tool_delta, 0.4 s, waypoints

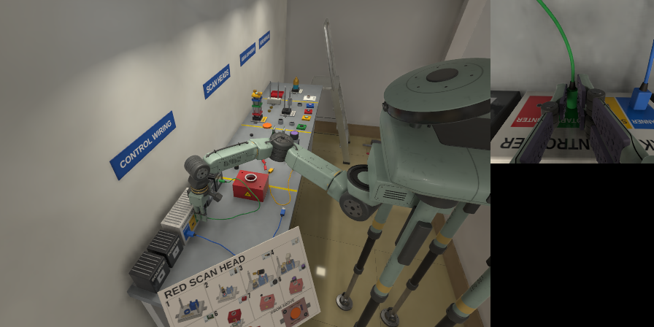R -211 770 683, -8 100 3, -30 0 -95, 12. Base. Camera 1672, -3 61 79, 100 5 0

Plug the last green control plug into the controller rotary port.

R501500499500499500488 B500500500
